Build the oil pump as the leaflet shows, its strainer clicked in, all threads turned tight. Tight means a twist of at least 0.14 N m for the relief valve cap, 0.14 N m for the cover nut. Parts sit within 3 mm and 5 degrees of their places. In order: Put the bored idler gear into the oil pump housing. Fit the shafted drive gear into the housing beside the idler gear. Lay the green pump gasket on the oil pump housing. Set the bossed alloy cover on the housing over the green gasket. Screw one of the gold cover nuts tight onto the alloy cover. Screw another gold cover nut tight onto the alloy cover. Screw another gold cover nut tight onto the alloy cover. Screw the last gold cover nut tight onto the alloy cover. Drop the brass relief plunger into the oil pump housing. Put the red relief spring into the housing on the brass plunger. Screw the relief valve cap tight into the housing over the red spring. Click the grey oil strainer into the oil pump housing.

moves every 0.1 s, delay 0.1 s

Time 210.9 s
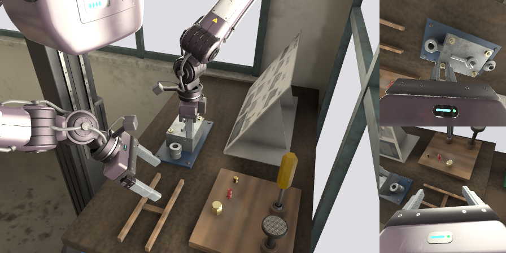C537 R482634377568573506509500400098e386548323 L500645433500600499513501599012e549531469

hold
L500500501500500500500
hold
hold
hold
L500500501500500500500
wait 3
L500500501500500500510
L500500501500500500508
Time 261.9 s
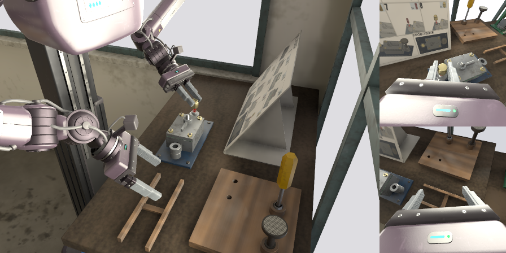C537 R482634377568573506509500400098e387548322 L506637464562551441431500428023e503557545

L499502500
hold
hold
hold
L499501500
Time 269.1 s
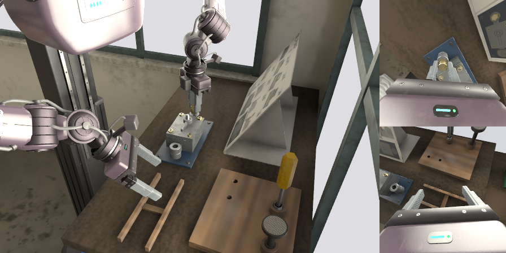C537 R482634377568573506509500400098e387548322 L504644466500600500535500406023e520554536

L497500501500555500500
L497500501500555500500
L497500501500555500500
L497500502500555500500
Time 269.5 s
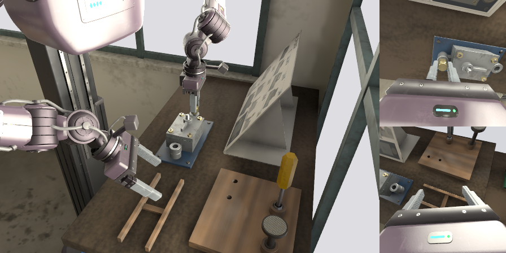C537 R482634377568573506509500400098e387548322 L504644466500600500463500407023e520553536

L497500502500554500500
L498500502500554500500
L498500502500555500500
L498500502500555500500
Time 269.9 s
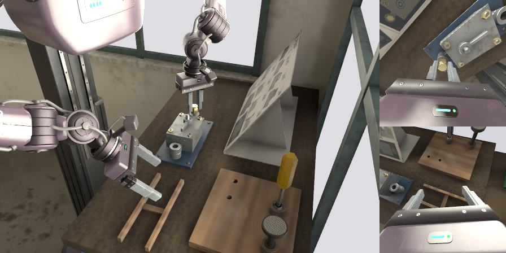C537 R482634377568573506509500400098e387548322 L504644466500600500403500475023e522552536

L498500502500555500500
L499500502500555500500
L499500502500554500500
L499500502500554500500
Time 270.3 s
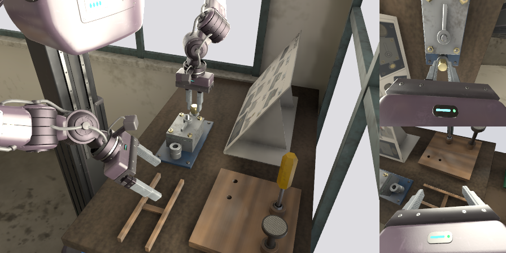C537 R482634377568573506509500400098e387548322 L504644466500600500412500547023e522551536

L499500502500551500500
L499500502500532500500
hold
hold
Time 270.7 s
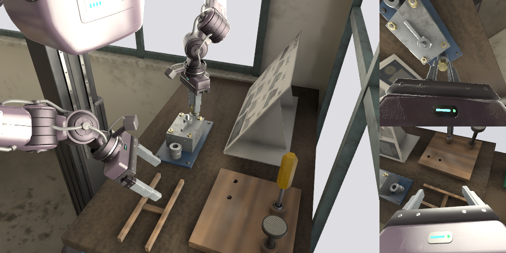C537 R482634377568573506509500400098e387548322 L504644466500600500453500588023e523551535

hold
L500500502500500500510
hold
hold
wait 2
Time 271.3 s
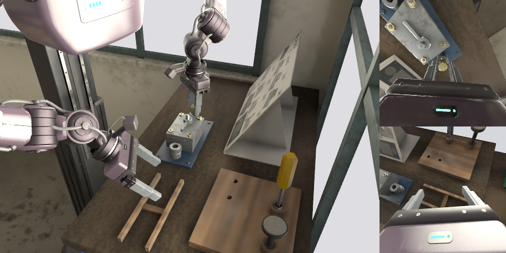C537 R482634377568573506509500400098e387548322 L504644466500600500453500588033e523551535

hold
L499499500500487500500
L499499500500463500500
L499500500500448500500
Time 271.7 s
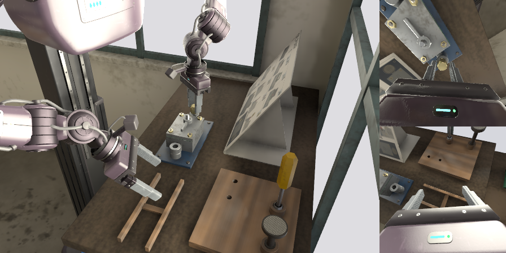C537 R482634377568573506509500400098e387548322 L504644466500600500446500584033e523551535

L499500500500444500500
L499500500500444500500
L499499500500444500500
L499499501500443500500
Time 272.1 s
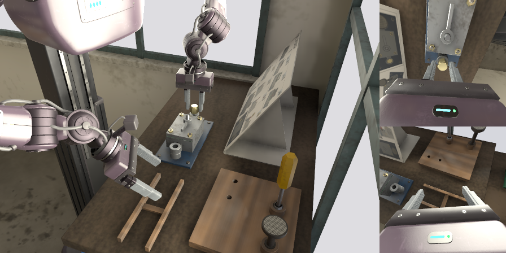C537 R482634377568573506509500400098e387548322 L504644466500600500400500506033e522552536

L499500500500443500500
L499500500500443500500
L499500501501444500500
L500499501501444500500
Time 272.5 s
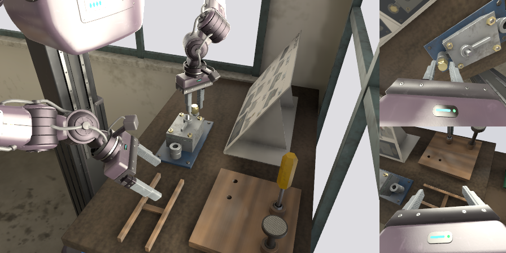C537 R482634377568573506509500400098e387548322 L504644466500600500424499435033e521552536

L499500500500443500500
L499500500500443499500
L499499501500443499500
L499499501500444500500
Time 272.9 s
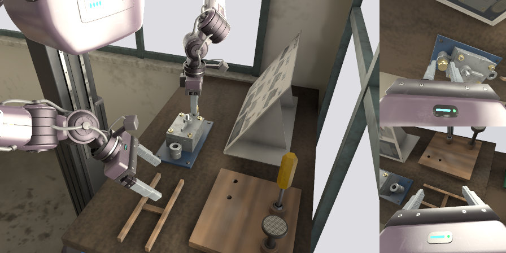C537 R482634377568573506509500400098e387548322 L504644466500600500501500400033e520554536

L500500501500444500500
L499500500500443500500
L499500500500443500500
L499500500500444500500
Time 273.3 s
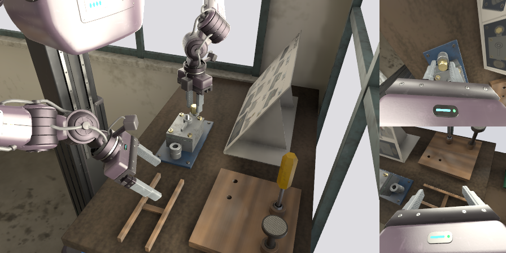C537 R482634377568573506509500400098e387548322 L504644466500600500577500436033e519555537

L499500501500444500500
L500499501500443500500
L499499501500443500500
L499500500500444500500
